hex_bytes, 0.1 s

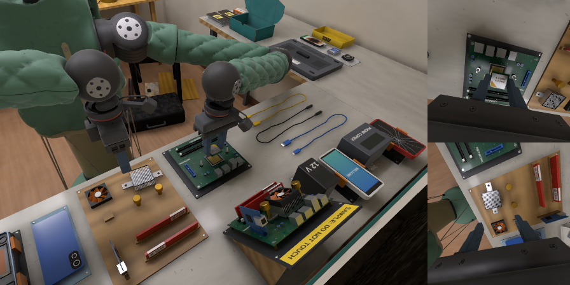R -200 449 389, 0 100 0, 47 0 -88, 68. L 16 517 487, -5 100 -4, -81 -6 -59, 37. Camera 583, 2 71 70, 100 -3 0

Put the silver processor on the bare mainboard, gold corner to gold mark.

7FB7FC80A80080080162A7FB7FE84882980680AB1B
